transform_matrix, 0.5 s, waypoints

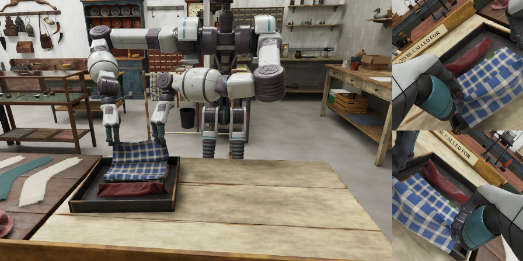R 461 -480 933, -5 -1 -100, 97 24 -5, 0, tips 22 50 152, 30 68 154, 6 66 152. L 448 -275 947, -8 -1 -100, -100 3 8, 0, tips 22 -49 151, 30 -68 154, 6 -66 152. Base. Camera 1499 11 1402, -93 -11 -36, -11 99 -2
right matrix: -0.243 0.969 -0.047 0.461 0.970 0.243 -0.007 -0.480 0.004 -0.047 -0.999 0.933; gripper: 0.000; thumb: 0.022 0.050 0.152; index: 0.030 0.068 0.154; middle: 0.006 0.066 0.152
left matrix: -0.031 -0.997 -0.076 0.448 -0.999 0.032 -0.007 -0.275 0.009 0.075 -0.997 0.947; gripper: 0.000; thumb: 0.022 -0.049 0.151; index: 0.030 -0.068 0.154; middle: 0.006 -0.066 0.152
base: 0.000 0.000 0.000

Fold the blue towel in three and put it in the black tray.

right matrix: -0.242 0.966 -0.092 0.473 0.970 0.242 -0.013 -0.479 0.010 -0.092 -0.996 0.920; thumb: 0.024 0.068 0.145; index: 0.029 0.054 0.148; middle: 0.006 0.063 0.151
left matrix: -0.031 -0.994 -0.106 0.462 -0.999 0.032 -0.009 -0.273 0.013 0.106 -0.994 0.931; thumb: 0.023 -0.067 0.144; index: 0.029 -0.055 0.149; middle: 0.006 -0.064 0.151
